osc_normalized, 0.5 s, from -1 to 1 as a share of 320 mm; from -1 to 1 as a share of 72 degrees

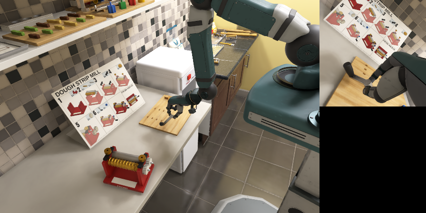R 495 108 938, 23 10 -97, 96 12 24, 3, tips 15 35 124, 16 60 125, 7 44 64. Base. Camera -51 699 1585, 59 -55 -59, -72 -69 -8

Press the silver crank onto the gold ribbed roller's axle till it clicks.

[-0.255, 0.348, 0.027, -0.351, -0.092, 0.588, 1.00, 0.000, 0.000, 0.000, 0.000, 0.000, 0.000, 0.000, 0.000, 0.000, 0.000, 0.000, 0.000]
